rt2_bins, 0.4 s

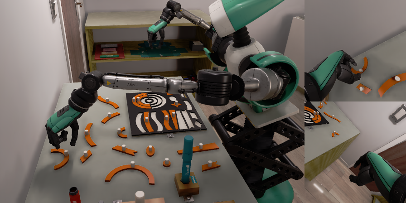R 419 -378 115, 0 0 -100, 96 26 0, 15, tips 15 25 124, 15 68 125, 6 44 74, -9 40 65, -21 39 59. L 798 324 50, -1 0 -100, -98 -18 1, 15, tips 15 -26 125, 15 -68 126, 6 -44 74, -10 -40 66, -22 -39 59. Base. Camera 628 999 550, -12 -87 -48, -99 14 0

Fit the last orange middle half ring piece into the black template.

0 128 128 128 128 128 128 213 128 128 128 128 128 128 128 128 128 128 128 128 128 128 128 129 128 124 128 128 128 213 128 128 128 128 128 128 128 128 128 128 128 128 128 128 128 128 128 128
